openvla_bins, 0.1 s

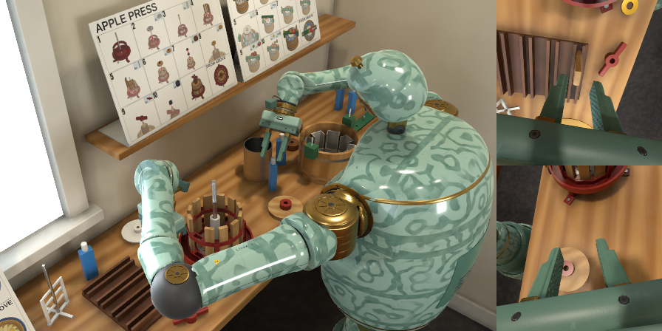R 67 -29 1514, -27 96 -4, -91 -25 32, 41. L -191 195 1216, -1 81 59, 72 41 -55, 28. Base. Camera 1057, 1 -81 -59

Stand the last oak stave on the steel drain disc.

128 128 128 128 128 128 94 126 134 130 129 125 124 65 128 128 128
